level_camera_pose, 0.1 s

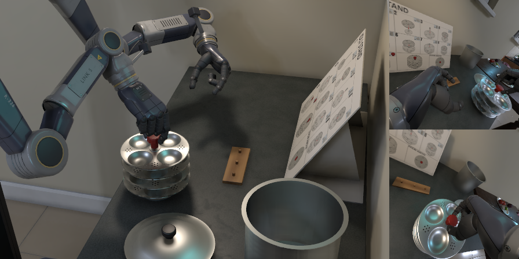R -115 729 1071, 0 100 1, 79 0 -61, 14, tips 15 27 124, 15 67 125, 6 45 63, -10 43 56, -22 42 51. L 7 722 1286, -43 50 -75, -87 0 49, 33, tips 15 -14 124, 15 -80 125, 7 -44 74, -10 -40 66, -21 -39 60. Base. Camera 884, -1 55 83, 100 3 0
R471682518500600501579500439014t500500500i500500500m500500500r500500500l500500500 L502680572457550425413500549033t500500500i500500500m500500500r500500500l500500500 B500500500

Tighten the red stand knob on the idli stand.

R471683517500600500581500442015t500499500i500502500 L502680571457550425413500549034
